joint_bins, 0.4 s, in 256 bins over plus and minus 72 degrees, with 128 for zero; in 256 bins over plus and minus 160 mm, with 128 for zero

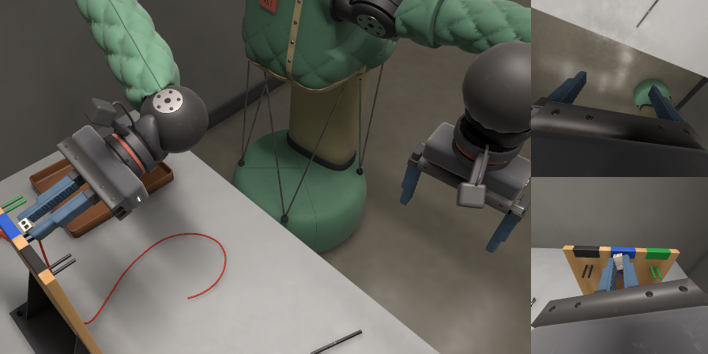R joints 116 -5 -110 72 -139 76 83, 973 269 262, 97 -15 -20, -9 -96 28, 13. L joints 149 79 -127 102 104 -108 21, 618 637 221, 0 0 -100, 0 -100 0, 110. Torso joints 460. Camera 1063 689 715, -52 -42 -74, -63 77 0

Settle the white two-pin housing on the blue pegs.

129 125 125 125 130 131 117 0 128 128 128 128 128 128 128 255 128
